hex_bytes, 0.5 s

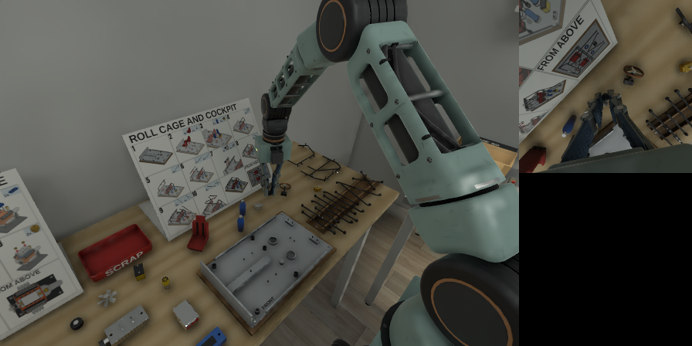R 55 551 675, 0 100 -1, 97 0 25, 13. Base. Camera 596, 2 59 81, 100 -4 0

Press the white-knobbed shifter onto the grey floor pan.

3985FD5F67F780B6D7FFF800800800
